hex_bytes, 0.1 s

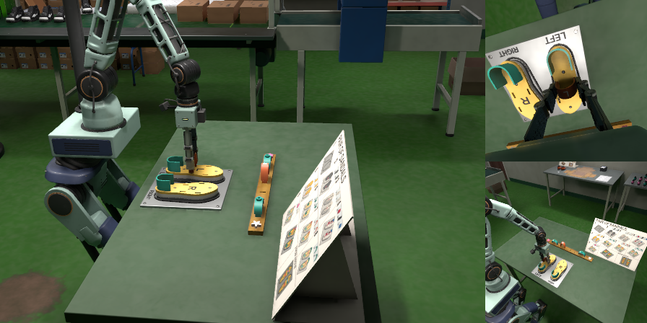R -177 723 1529, 0 100 0, 12 0 99, 44. Base. Camera 1616, -1 43 90, 100 3 0

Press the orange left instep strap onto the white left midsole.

80180182F800800800C0E800800800
